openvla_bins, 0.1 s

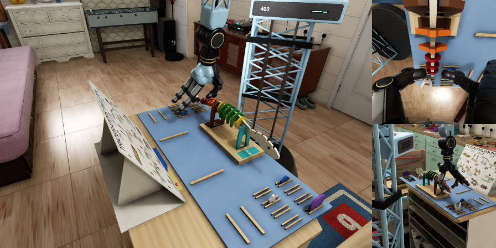R 73 -107 983, -6 74 67, -89 27 -37, 32, tips 0 -29 158, 30 122 160, 0 26 160, -30 123 159. Base. Camera 1348, -1 -83 -56

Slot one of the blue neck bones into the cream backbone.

125 124 126 124 129 127 59 128 128 128 128 129 127 128 128 128 128 129 128 128 128 128
